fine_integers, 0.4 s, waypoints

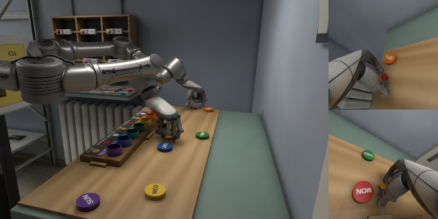R 708 114 876, 1 -1 -100, 93 -36 1, 15, tips 16 29 123, 17 73 124, 7 47 80, -11 43 71. L 719 521 876, 1 1 -100, -82 -57 -1, 15, tips 16 -29 122, 18 -73 124, 7 -47 80, -11 -44 71. Base. Camera 948 -630 1208, -31 91 -28, 95 32 0
70824,11435,87566,25860,17674,-2,1492,1606,2874,12256,1742,7316,12402,678,4655,7952,-1076,4315,7084,71921,52067,87638,-27725,14608,-28,1472,1606,-2875,12248,1760,-7273,12359,709,-4662,8042,-1062,-4359,7118,0,0,0

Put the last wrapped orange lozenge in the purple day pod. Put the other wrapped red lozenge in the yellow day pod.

70805,11400,87000,25845,17683,5,211,1768,3856,12256,1884,6598,12380,678,4658,7937,-1079,4330,7043,71884,52024,87042,-27718,14618,-48,366,1757,-3685,12247,1814,-6574,12352,710,-4665,7965,-1060,-4359,7127,3,-2,-2
